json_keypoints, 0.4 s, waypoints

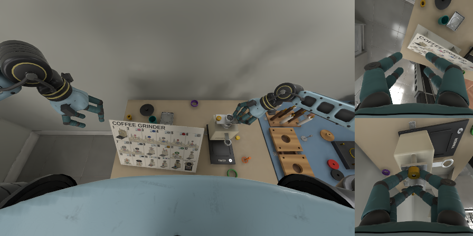R 426 -298 959, 6 43 -90, -99 14 0, 19, tips 18 -17 131, 19 18 131, -19 6 127, -19 -7 128. L 331 297 1125, 0 0 -100, 35 -94 0, 44, tips 19 30 131, 19 -30 131, -19 -31 131, -19 30 131. Base. Head 0 62. Camera 117 0 1524, 47 0 -88, 0 -100 0
{"right": {"points": [418.7, -350.0, 1066.5, 444.9, -300.8, 958.5, 406.5, -295.4, 958.6], "thumb": [18.5, -17.2, 131.0], "index": [18.6, 17.6, 131.1], "middle": [-18.6, 5.5, 127.5], "ring": [-18.6, -6.5, 127.8]}, "left": {"points": [331.2, 297.5, 1245.3, 342.2, 267.2, 1125.4, 319.9, 327.7, 1125.3], "thumb": [18.9, 30.4, 130.8], "index": [18.6, -30.3, 130.9], "middle": [-18.6, -30.9, 131.0], "ring": [-18.6, 30.3, 130.9]}, "base": [0.0, 0.0, 0.000], "head": [-0.001, 1.080]}

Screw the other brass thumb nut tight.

{"right": {"points": [413.7, -318.2, 1072.3, 443.2, -318.8, 955.4, 435.1, -296.0, 955.7], "thumb": [18.6, -5.6, 126.5], "index": [18.6, -0.6, 123.6], "middle": [-18.6, -0.1, 124.8], "ring": [-18.6, -0.6, 125.0]}, "left": {"points": [332.3, 297.2, 1245.1, 343.2, 266.8, 1125.1, 320.8, 327.7, 1125.1], "thumb": [18.9, 30.6, 130.8], "index": [18.6, -30.5, 130.9], "middle": [-18.6, -31.4, 131.2], "ring": [-18.6, 31.2, 130.9]}, "base": [-0.1, -0.1, 0.000], "head": [-0.003, 1.080]}
